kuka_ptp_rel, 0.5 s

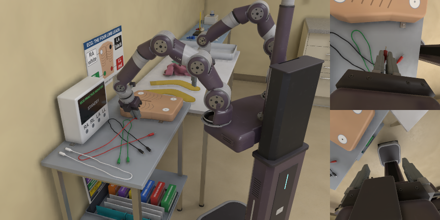R joints -38 14 7 107 0 52 38, 349 34 198, 0 0 -100, 0 -100 0, 94. L joints 43 31 20 90 -153 -53 -121, 399 397 87, 13 -38 -92, -86 -51 9, 11. Torso joints 697. Base. Camera -763 977 805, 74 -48 -47, -54 -84 -1

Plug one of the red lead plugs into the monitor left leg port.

L: PTP_REL {A1 -5.85, A2 -7.36, A3 2.91, A4 8.80, A5 3.90, A6 28.39, A7 33.97}
L: GRIP(0.0)
